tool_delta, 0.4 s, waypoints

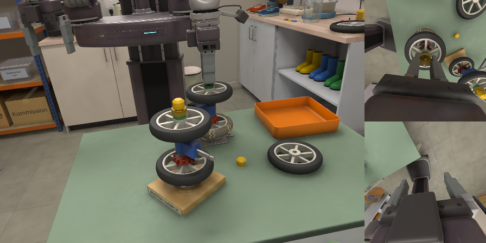R -367 133 763, 0 100 0, -99 0 13, 94. L 47 215 667, 0 100 0, 4 0 -100, 28. Camera 394, -4 45 89, 100 9 0

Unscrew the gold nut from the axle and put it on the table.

R500500500500500500500 L500499500500500400482
